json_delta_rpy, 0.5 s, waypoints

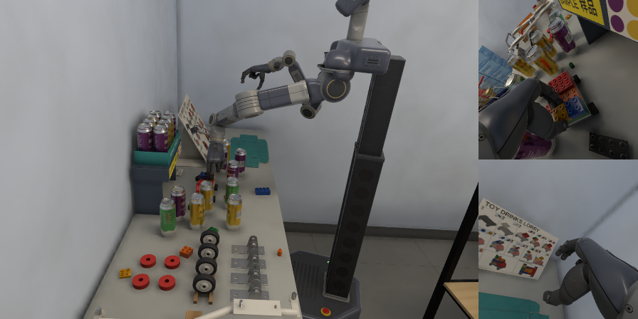R 492 -271 1194, 37 0 -93, 93 0 37, 73, tips 15 2 124, 24 91 125, 7 91 126, -10 41 66, -22 39 59. L 517 225 896, 1 0 -100, 29 -96 0, 25, tips 14 -24 124, 22 -64 125, 6 -65 124, -10 -43 56, -22 -42 51. Base. Camera 79 1439 1568, 23 -88 -42, -96 -28 6

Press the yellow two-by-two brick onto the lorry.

{"right": {"position": {"x": 2.2, "y": 1.6, "z": -0.3}, "rotation": {"roll": 0.0, "pitch": 0.1, "yaw": 0.0}, "grip": 0.77, "thumb": {"thumb_x": 0.0, "thumb_y": 0.2, "thumb_z": 0.0}, "index": {"index_x": 0.0, "index_y": -0.1, "index_z": 0.0}, "middle": {"middle_x": 0.0, "middle_y": 0.8, "middle_z": 0.0}, "ring": {"ring_x": 0.0, "ring_y": 0.0, "ring_z": -0.4}, "little": {"little_x": 0.3, "little_y": 0.0, "little_z": -0.7}}, "left": {"position": {"x": 0.8, "y": 0.5, "z": -0.5}, "rotation": {"roll": -0.5, "pitch": 0.4, "yaw": 0.0}, "grip": 0.11, "thumb": {"thumb_x": 5.2, "thumb_y": -38.4, "thumb_z": -15.9}, "index": {"index_x": -2.1, "index_y": 20.6, "index_z": -7.8}, "middle": {"middle_x": -0.9, "middle_y": 16.5, "middle_z": -7.4}, "ring": {"ring_x": -0.2, "ring_y": 0.6, "ring_z": -0.2}, "little": {"little_x": 0.4, "little_y": 0.0, "little_z": -0.1}}, "base": {"forward": 0.0, "left": -0.1, "turn_left": 0.0}}
